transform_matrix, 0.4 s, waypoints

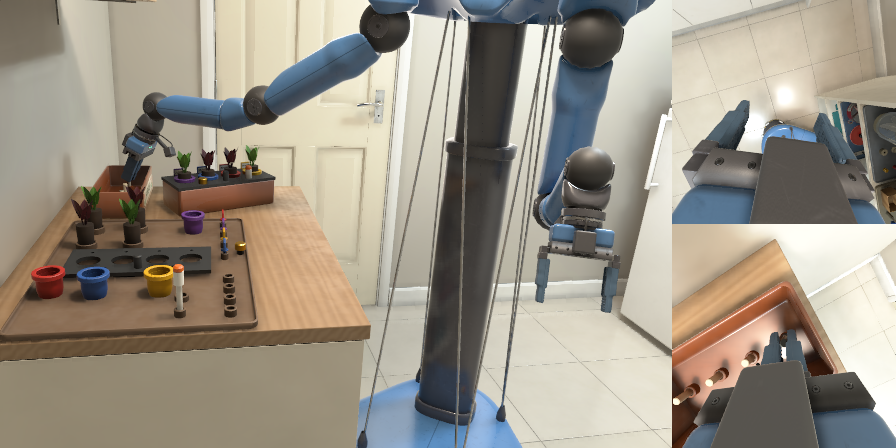R 151 -926 51, 11 -41 -90, -96 -28 1, 11. L 410 273 77, 37 7 -93, 17 -99 -1, 94. Base. Camera 1378 248 495, -87 -37 -33, -41 91 5
right matrix: 0.252 -0.961 0.112 0.151 -0.868 -0.276 -0.412 -0.926 0.427 0.006 -0.904 0.051; gripper: 0.011
left matrix: 0.914 0.172 0.368 0.410 0.158 -0.985 0.070 0.273 0.374 -0.006 -0.927 0.077; gripper: 0.094
base: 0.000 0.000 0.000

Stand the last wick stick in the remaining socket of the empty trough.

right matrix: 0.252 -0.961 0.112 0.150 -0.869 -0.276 -0.411 -0.925 0.426 0.006 -0.905 0.042; gripper: 0.009
left matrix: 0.914 0.172 0.368 0.410 0.158 -0.985 0.069 0.273 0.374 -0.006 -0.927 0.077
